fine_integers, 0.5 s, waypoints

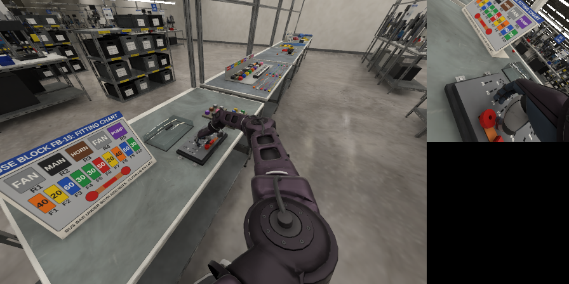R 529 -466 56, 0 0 -100, 82 58 0, 27, tips 0 27 100, 20 67 106, 5 67 105, -8 34 55, -18 33 50. Base. Head -49 41. Camera 109 -68 587, 50 -56 -66, -75 -66 0
52907,-46641,5645,14421,27860,-15,2686,-33,2731,10026,2003,6674,10570,502,6681,10497,-811,3383,5506,-1808,3253,4976,0,0,0,-8492,7190

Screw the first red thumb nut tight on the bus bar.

51863,-46927,5478,14461,27922,-57,5198,1548,439,10397,2004,6669,10572,502,6755,10491,-813,3386,5520,-1754,3288,4935,-60,3,-17,-8484,7190
